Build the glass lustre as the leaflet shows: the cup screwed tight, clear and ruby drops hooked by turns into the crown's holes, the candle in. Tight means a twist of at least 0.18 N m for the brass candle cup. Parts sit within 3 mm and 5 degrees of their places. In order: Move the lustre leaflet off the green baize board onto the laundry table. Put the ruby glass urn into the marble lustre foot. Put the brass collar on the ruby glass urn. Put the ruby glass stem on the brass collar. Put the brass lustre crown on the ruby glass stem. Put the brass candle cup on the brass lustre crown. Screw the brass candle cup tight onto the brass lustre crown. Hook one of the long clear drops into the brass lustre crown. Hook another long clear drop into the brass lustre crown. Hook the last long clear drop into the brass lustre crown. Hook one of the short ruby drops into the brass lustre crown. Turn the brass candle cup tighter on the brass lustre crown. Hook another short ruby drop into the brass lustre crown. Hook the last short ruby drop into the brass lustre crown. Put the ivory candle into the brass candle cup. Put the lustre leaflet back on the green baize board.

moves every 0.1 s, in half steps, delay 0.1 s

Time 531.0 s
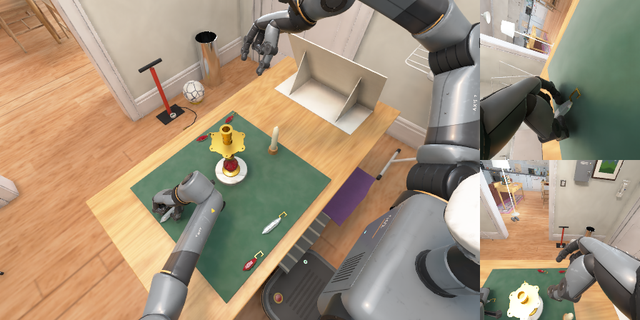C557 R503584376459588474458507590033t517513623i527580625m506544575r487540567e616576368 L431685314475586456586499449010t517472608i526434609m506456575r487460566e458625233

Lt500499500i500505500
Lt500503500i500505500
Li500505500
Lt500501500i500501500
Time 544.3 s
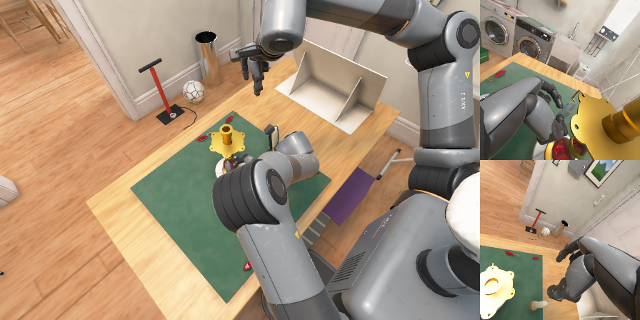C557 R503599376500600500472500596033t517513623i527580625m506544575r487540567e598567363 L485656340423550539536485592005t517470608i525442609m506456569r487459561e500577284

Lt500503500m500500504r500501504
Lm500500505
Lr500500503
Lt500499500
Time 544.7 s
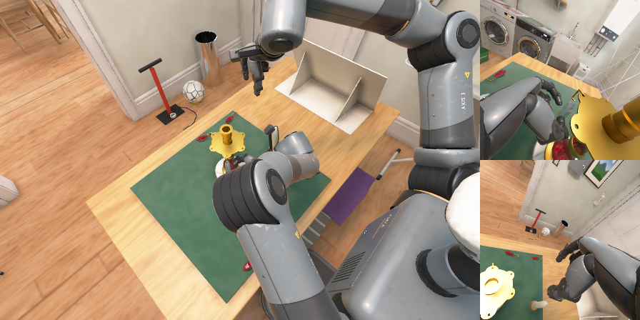C557 R503599376500600500472500596033t517513623i527580625m506544575r487540567e598567363 L485656341423550539537485592011t517473608i526435609m506456573r487460565e500577284

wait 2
Ri500501500
Rt500494501i501507501
Rt500485501i501515501 Lm500500501
Rt500481500i502521499
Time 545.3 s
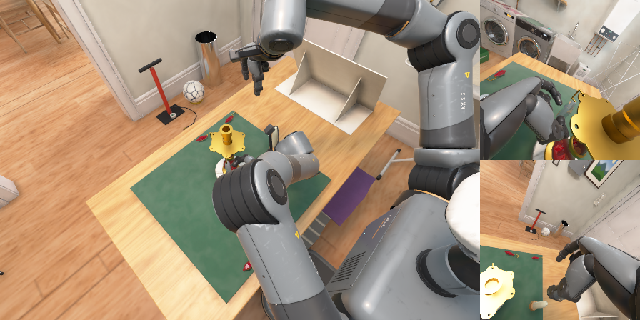C557 R503599376500600500472500596036t517511624i527582626m506544575r487540567e598567363 L485656341423550539537485592011t517472608i526435609m506456574r487460566e500577284

Rt500481498
Ri501509498
hold
hold
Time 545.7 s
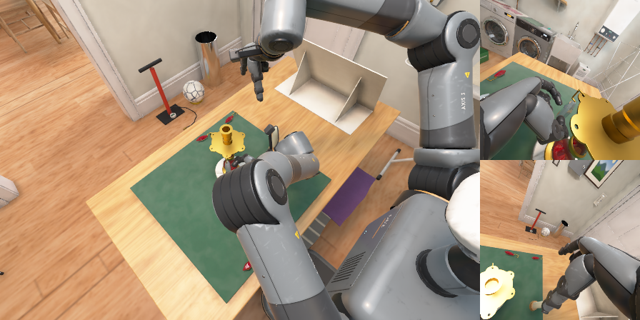C557 R503599376500600500472500596068t517489622i529603624m506544575r487540567e598567363 L485656341423550539537485592011t517472608i526435609m506456575r487460566e500577284

hold
Rt500505502i499494501 L511492495e508488499
Rt500511502i499489501 L524486487503500500500
Ri499490500 L536486481511492495500
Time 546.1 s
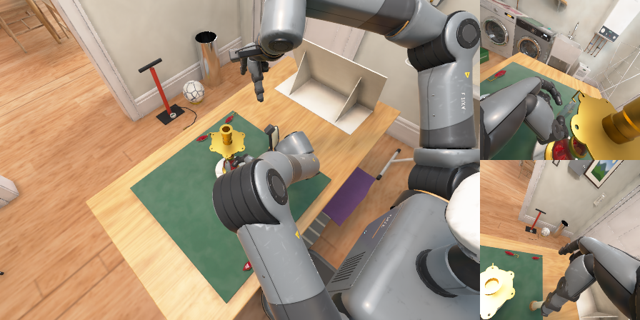C557 R503599376500600500472500596068t517488622i529602625m506544575r487540567e598567363 L485655340423550539537485592011t517472608i526435609m506456575r487460566e500576284

R503500500t500511501i499493499 L542490479521482491500
R509510509490502503500i499493493 L543498477536470484500
R519524518478502507500t500504499i499489487 L540506475550458479500e485488480
R536544536461502514500t500503496i499489485 L531504470557448479500e478482469
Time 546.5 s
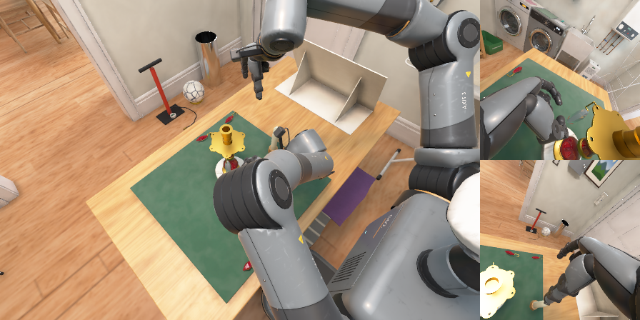C557 R504600376499600498472502596047t517502625i527588624m506544575r487540567e599568364 L494653336421549538524468592011t517472608i526435609m506456575r487460566e500573282

R553560550444504519500t500507490i499490490 L519496467557444479500e469478458
R562564554434508527500t500511485i499490496 L504490463554442480500e460474447
R560558547432512533500t500510487i500497499 L492486460553442481500e456474434
R551542532433516538500t500509492i499496500 L479480458550440482500e454474423
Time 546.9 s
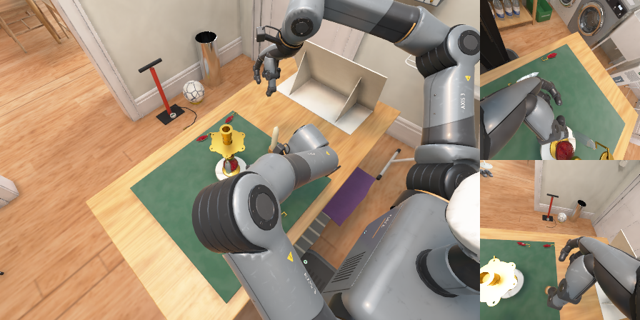C557 R513611384485591462473533590031t517511615i526573609m506544575r487540567e614579371 L498653328416548525483432571011t517472608i526435609m506456575r487460566e494569274

R540526519435518542500t500508498i500499500 L467474457549438483500e456478414
R529508511436522545500t500501499i499495499r500500499 L459470458546434484500e457482405
R518492503437526546500t500500499i500499500r500500501 L453470462544434483500e462488402
R502478494437528544500t500503499r500500501 L446464466543434484500
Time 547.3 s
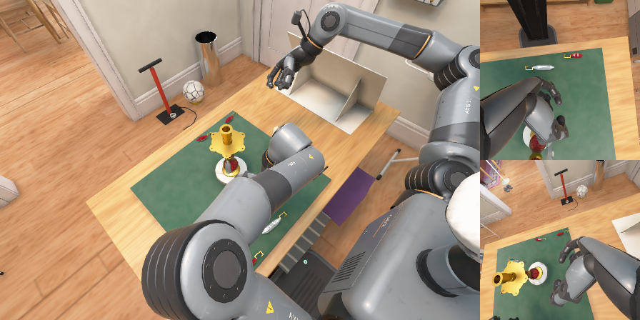C557 R521615388455554429468564570020t517520608i526570609m506544575r487540566e633591371 L492648318415553504450417526011t517472608i526435609m506456575r487460566e484564256

R487466483437528541500t500504500 L439460469540434485500
R467458467433524536500t501500500i500499500 L434456475542434483500
R452452451427520529500t501501500i500496499m500500499r500500498 L430454482542432483500e485510408
R437452433423514521500i500499500m500500501r500500499 L428452491540432482500e491512423
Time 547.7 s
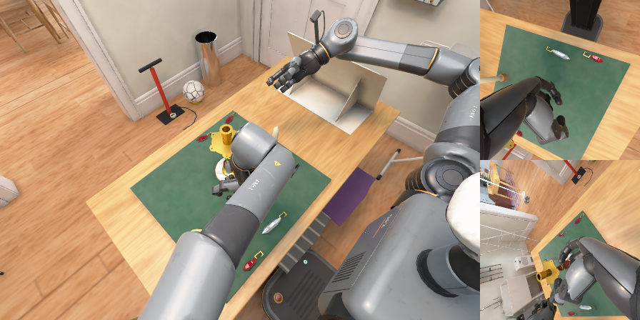C557 R518607384431502427458580542018t517522608i526569609m506544575r487540567e642595368 L480640311426565483441425471011t517472608i526435609m506456575r487460566e477564234

R429458420422508516500t499502500i500501500m500500501 L428448501538434481500e493514438
R424466407419504506500t499501500r500500501 L427444512537434480500e495514455
R424472397420498499500 L428440522538434478500e496510470
R429482390421494490500 L432436537539434476500e498506489
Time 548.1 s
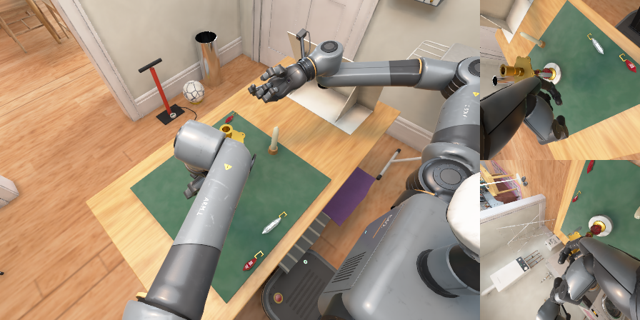C557 R503596368429457445450587496016t517523607i526568609m506544575r487540566e637597371 L465629311449582472459448425011t517472608i526435609m506456575r487460566e476567220

R435492385421492483500e443512525 L434434551540434475500e498500506
R442502385424490475500 L442434567540438475500e498496523
R449512390428490471500 L450432577537442475500e500494537
R456526393431490463500 L460438580533450477500e502492546
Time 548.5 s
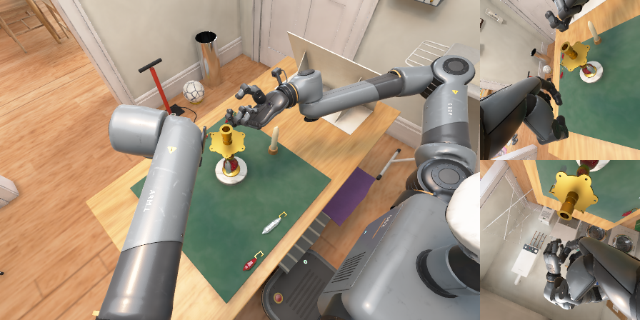C557 R489593346424441472461575446016t517524607i526569609m506544575r487540567e625599376 L452616322479596480496479402011t517472608i526435609m506456575r487460566e475567220

R463540397435490454500 L473450576530460479500e502492546
R471556406442492447500 L484464557522474486500
R479572412449494441500 L492478536513484492500
R490586424456496437500 L497490518507492497500
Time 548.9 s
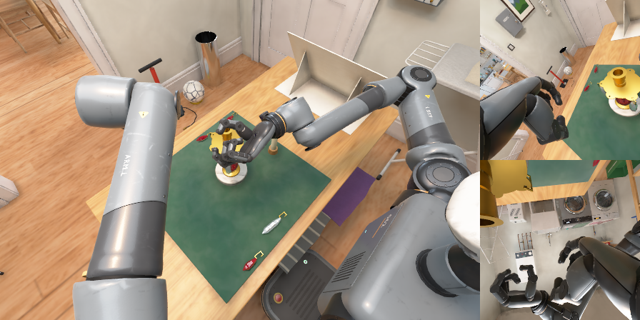C557 R480602326409460492487549414016t517524607i526569609m506544575r487540567e612611381 L446605338498600497525498403011t517472608i526435609m506456575r487460566e476566229

R500598434464494433500e458522500 L500498507503498500500
R512608445473492431500e468486500
R524614453480492432500e476476500 Le500500500
R538614463486490434500
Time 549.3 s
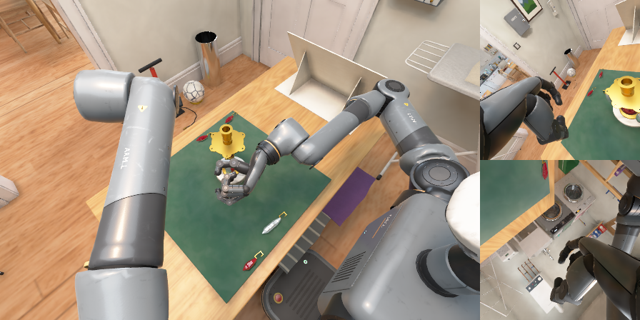C557 R479625312400506493508523403016t517524607i526569609m506544575r487540567e602620381 L445604341500600500528500404011t517472608i526435609m506456575r487460566e476566231

R551612470490488434500
R561608477492484435500
R568604480494482437500
R579594485494478439500e488520496
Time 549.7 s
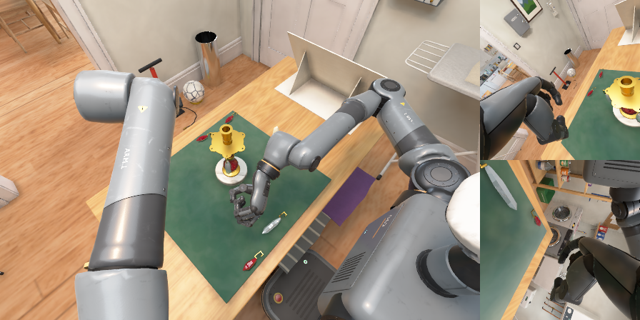C557 R490651305416551483524507403016t517524607i526569609m506544575r487540567e599620381 L446604340500600500528500404011t517472608i526435609m506456575r487460566e476566231

R589586492494476439500
R584572496494476447500
R573560498494480457500
R552544500498484469500
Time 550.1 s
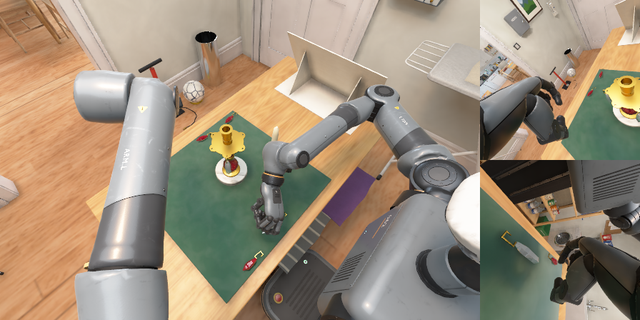C557 R509671302448579468540489409016t517524607i526569609m506544575r487540567e598625380 L445604340500600500528500404011t517472608i526435609m506456575r487460566e476566231

R532528500500490480500
R513514499500496490500
hold
R500500500501500498500
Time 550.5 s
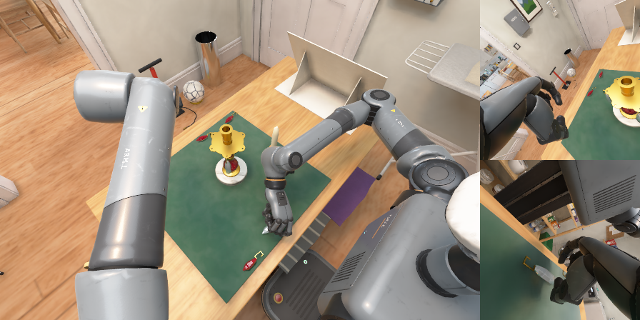C557 R517678301464586463544481412016t517524607i526569609m506544575r487540567e598628380 L445604340500600500528500404011t517472608i526435609m506456575r487460566e476566231

hold
R499500502
hold
hold
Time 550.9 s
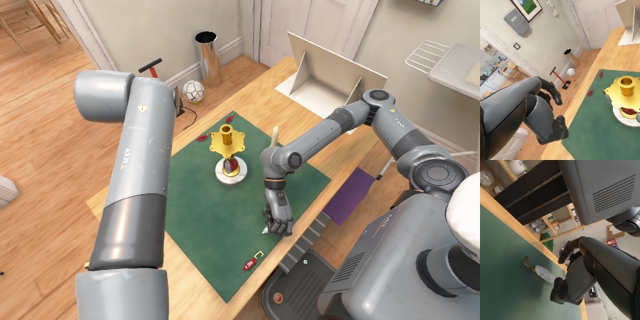C557 R517678302465586463544481412016t517524607i526569609m506544575r487540567e597628380 L445604340500600500528500404011t517472608i526435609m506456575r487460566e476566231

hold
R499512502500496500500
R498522503500492500500
R498522503499492502500e488508496
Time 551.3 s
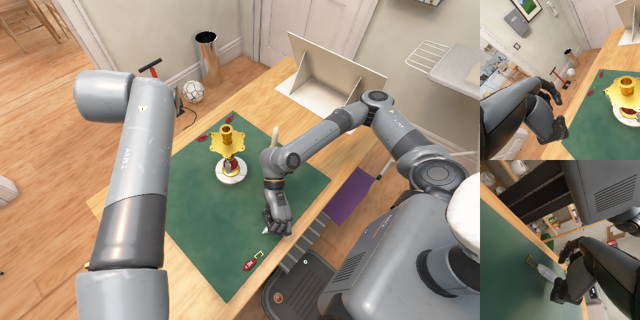C557 R517680302466586463546481413016t517524607i526569609m506544575r487540567e597629380 L446604340500600500528500404011t517472608i526435609m506456575r487460566e476566231

R499520502
R502518501
R503516500
R500510500
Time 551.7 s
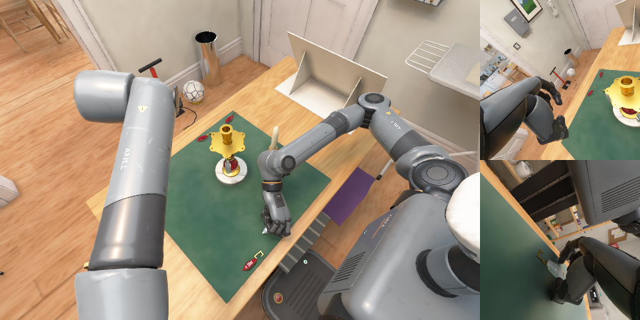C557 R517684302466586461548481415016t517524607i526569609m506544575r487540567e596631379 L445604340500600500528500404011t517472608i526435609m506456575r487460566e476566231

hold
Rt501499501
Rt501502501i500497500
Rt501504501i500495500
hold
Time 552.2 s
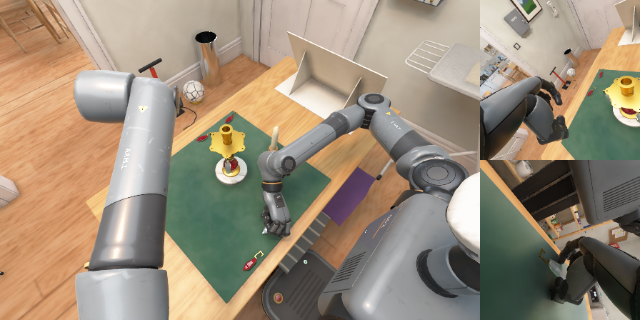C557 R517685302466586462548481415014t517525607i526567609m506544575r487540567e596631379 L446604340500600500528500404011t517472608i526435609m506456575r487460566e476566231

Rt501503500i500495500
Rt501502500i500495500
Rt501502500i500495500
Rt501503501i500495500
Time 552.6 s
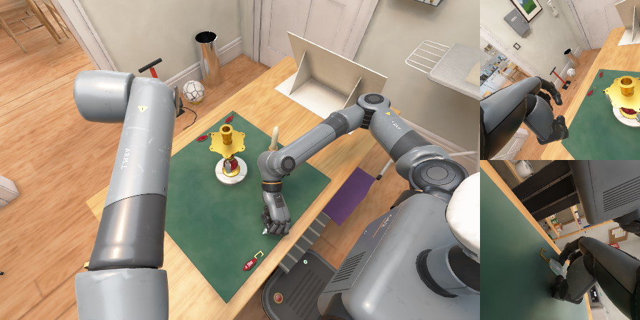C557 R517685302466586462548481415008t517528607i525561609m506544575r487540567e595631379 L445604340500600500528500404011t517472608i526435609m506456575r487460566e476566231

Rt501499500i500499499
R501502498t501501499i500498498m500500498r500500498
Rt501502499i500497498m500500497r500500497
Rt501504499m500500497r500500497
Ri500496499m500500497r500500497
Rm500500497r500500497
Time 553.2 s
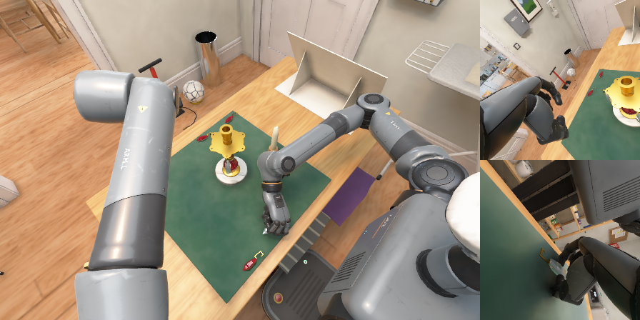C557 R517685302466586461548481415006t517530607i525559609m506544572r487540563e595631379 L445604341500600500528500404011t517472608i526435609m506456575r487460566e476566231

Rm500500497r500500497
Rm500500497r500500497
R501498498
R500486500m500500497r500501498
R500472500t501502500
R500466500t501501500i500498499m500500499r500501500
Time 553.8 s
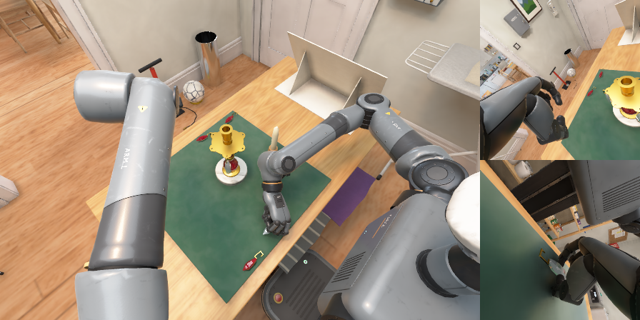C557 R517684302466586461548481415005t517530607i525559609m506544567r487541559e596631379 L445604341500600500528500404011t517472608i526435609m506456575r487460566e476566231

R500468500m500500501
R500478500m500500502r500500502
hold
hold
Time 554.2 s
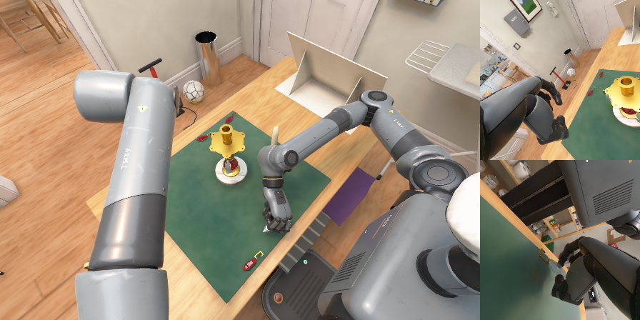C557 R517678302466586461548481415006t517529608i525559609m506544567r487541560e596629380 L446604340500600500528500404011t517472608i526435609m506456575r487460566e476566231

hold
R497486500499508494500
R495470504498520489500e511476505
R490450510498536482500e521460508
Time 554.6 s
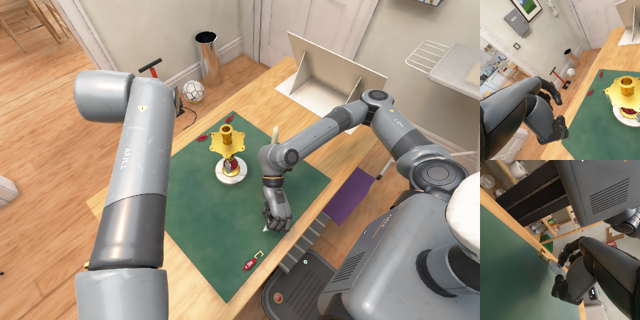C557 R517675302467587462544479413006t517529608i525559609m506544568r487541561e596628380 L445604341500600500528500404011t517472608i526435609m506456575r487460566e476566231

R487432518496550475500e531448508
R485418531493560468500e541438505 Le502498501
R488414548490566466500e553434501
R490414569485568462500t500502499e560438496
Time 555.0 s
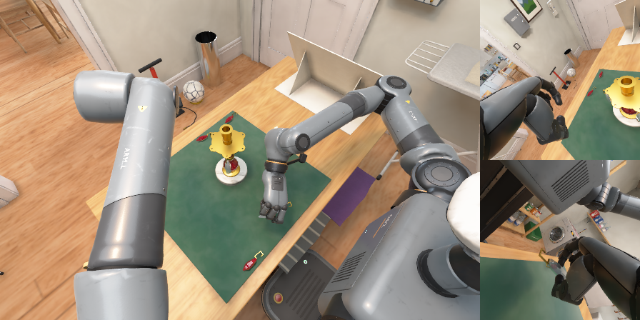C557 R514661308472592471502471404006t517529608i525559609m506544568r487541561e602617381 L445604340500600500528500404011t517472608i526435609m506456575r487460566e476565231

R493418586481566462500t500504499i500496499
R497426601478562462500m500500499r500500499
R498436609478556462500t500505498i499495498m500500498
R498446619475554463500r500501498
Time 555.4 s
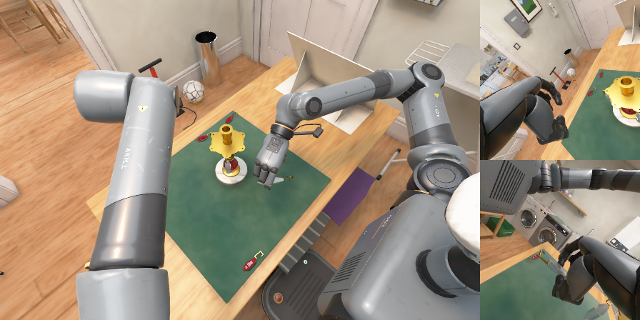C557 R513643328485594468449465421005t517530608i525559610m506544568r487541560e616606380 L446604340500600500528500404011t517472608i526435609m506456575r487460566e476566231

R500458620472550463500e526480491
R501468626470546464500e511486495
R499478629468544462500t502503499i500496498
R491496626464542457500m500500501r500499501
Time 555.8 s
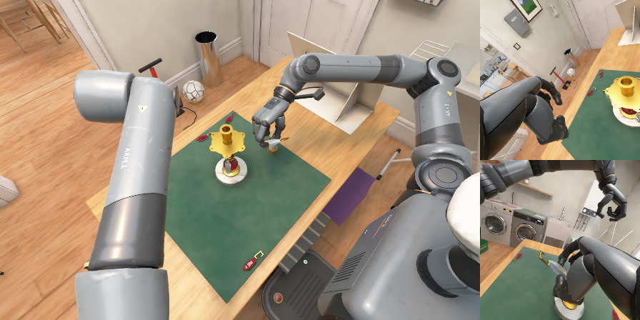C557 R514634354496587452417470454005t516530607i525559610m506544566r487542559e622601378 L446604340500600500528500404011t517472608i526435609m506456575r487460566e476566231

R484514616459538451500e452538515
R469546578457530447500t501504499e430562519
R457574533457522447500i500495498e421568515
R453578486466512454500m500500499r500501499
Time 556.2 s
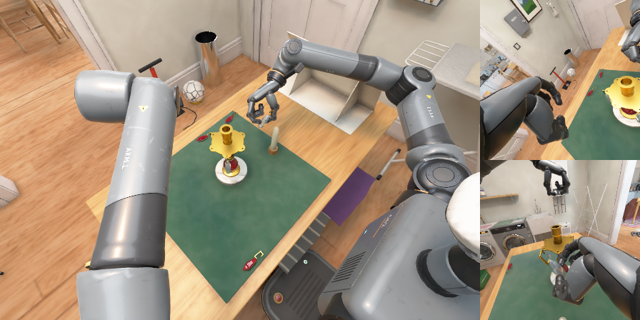C557 R509639374509567427402495483005t516530608i525559610m506544567r487541560e612609380 L446604341500600500528500404011t517472608i526435609m506456575r487460566e476566231

R460568457478502465500e443544501
R472548453486498478500t501505498m500500498e462540498
R483530468492500487500i500496498
R492516484t501503499i500497498m500500501
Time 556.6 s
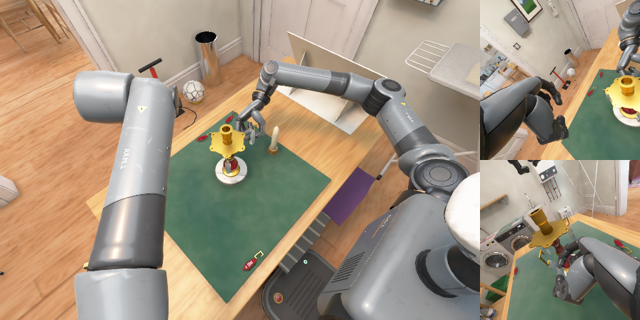C557 R502651366521550416402516485005t516530607i525558610m506544566r487542559e600619381 L445604340500600500528500404011t517472608i526435609m506456575r487460566e476566231

Rm500500502r500499501
Rr500499502
Rm500500502
hold
hold
